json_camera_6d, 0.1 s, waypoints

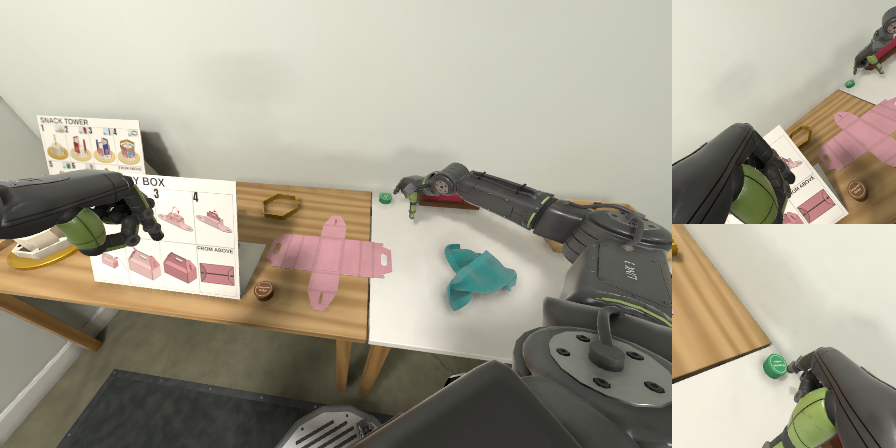R 232 -73 776, -5 60 80, -32 -77 55, 71, tips 15 -12 123, 15 104 124, 6 43 76, -10 40 66, -21 39 61. L -257 14 316, 9 53 85, -21 84 -50, 0, tips 21 -44 80, 18 -48 125, 6 -44 74, -10 -40 66, -22 -39 59. Base. Head -24 43. Camera 544, 0 -73 -68
{"right": {"position": [0.232, -0.073, 0.776], "rotation": [-0.945, 0.231, -0.233, -0.324, -0.769, 0.551], "gripper": 0.071, "thumb": [0.015, -0.012, 0.123], "index": [0.015, 0.104, 0.124], "middle": [0.006, 0.043, 0.076], "ring": [-0.010, 0.040, 0.066], "little": [-0.021, 0.039, 0.061]}, "left": {"position": [-0.257, 0.014, 0.316], "rotation": [0.972, 0.134, -0.192, -0.214, 0.840, -0.499], "gripper": 0.000, "thumb": [0.021, -0.044, 0.080], "index": [0.018, -0.048, 0.125], "middle": [0.006, -0.044, 0.074], "ring": [-0.010, -0.040, 0.066], "little": [-0.022, -0.039, 0.059]}, "base": [0.000, 0.000, 0.000], "head": [-0.420, 0.751]}

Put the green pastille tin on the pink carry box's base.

{"right": {"position": [0.222, -0.086, 0.790], "rotation": [-0.854, 0.467, -0.228, -0.516, -0.712, 0.476], "gripper": 0.055, "thumb": [0.015, -0.001, 0.125], "index": [0.015, 0.094, 0.125], "middle": [0.006, 0.044, 0.074], "ring": [-0.010, 0.040, 0.066], "little": [-0.021, 0.039, 0.060]}, "left": {"position": [-0.258, 0.015, 0.316], "rotation": [0.972, 0.135, -0.193, -0.215, 0.844, -0.492], "gripper": 0.000, "thumb": [0.021, -0.044, 0.080], "index": [0.017, -0.048, 0.124], "middle": [0.006, -0.043, 0.074], "ring": [-0.010, -0.040, 0.068], "little": [-0.022, -0.039, 0.059]}, "base": [0.000, 0.000, 0.000], "head": [-0.412, 0.751]}
